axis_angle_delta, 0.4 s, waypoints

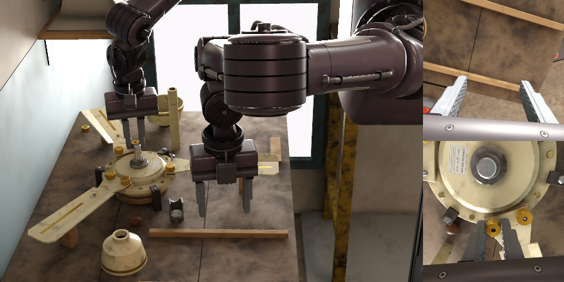R 561 -165 78, 0 0 -100, 97 26 0, 18. L 346 169 143, 0 -1 -100, -98 -18 0, 67. Base. Camera 290 1168 861, 6 -86 -50, -100 -6 -3

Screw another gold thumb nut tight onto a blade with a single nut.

right position: 0.0 0.1 0.1; rotation: -0.01 0.00 -1.00 9.5; gripper: 0.8
left position: 0.0 0.0 0.0
base: 0.0 0.0 0.0
